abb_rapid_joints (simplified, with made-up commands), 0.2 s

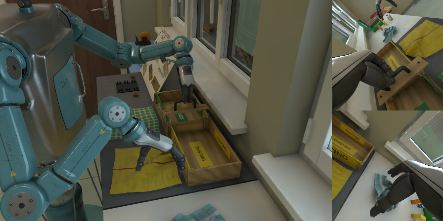R joints 15 30 -14 133 18 -96 30, 426 -239 189, 0 0 -100, 100 0 0, 96, tips 15 -12 123, 21 106 124, 4 106 125. L joints 48 27 -28 80 70 -87 -53, 531 182 174, 0 0 -100, -21 98 0, 7, tips 16 -35 125, 22 -57 125, 4 -56 126. Torso joints 331. Base. Camera 447 -845 735, 0 86 -51, 100 -2 -2
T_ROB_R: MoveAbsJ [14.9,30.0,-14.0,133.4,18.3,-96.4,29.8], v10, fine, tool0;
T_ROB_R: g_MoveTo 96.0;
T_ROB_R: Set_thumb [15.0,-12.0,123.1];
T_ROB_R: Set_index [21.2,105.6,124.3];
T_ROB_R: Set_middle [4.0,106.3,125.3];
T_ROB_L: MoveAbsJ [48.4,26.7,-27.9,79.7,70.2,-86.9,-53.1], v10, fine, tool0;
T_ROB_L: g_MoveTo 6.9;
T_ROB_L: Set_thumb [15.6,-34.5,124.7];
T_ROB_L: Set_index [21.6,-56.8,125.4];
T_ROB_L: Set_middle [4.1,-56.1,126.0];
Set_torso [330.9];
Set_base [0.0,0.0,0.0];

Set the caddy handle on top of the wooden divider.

T_ROB_R: MoveAbsJ [14.8,30.0,-13.9,133.4,18.3,-96.4,29.8], v10, fine, tool0;
T_ROB_L: MoveAbsJ [50.3,23.9,-29.3,73.6,69.1,-85.1,-56.2], v150, fine, tool0;
T_ROB_L: g_MoveTo 0.0;
T_ROB_L: Set_thumb [16.4,-45.6,121.4];
T_ROB_L: Set_index [21.1,-50.8,123.3];
T_ROB_L: Set_middle [4.4,-50.4,123.6];
Set_base [-0.1,0.0,0.0];
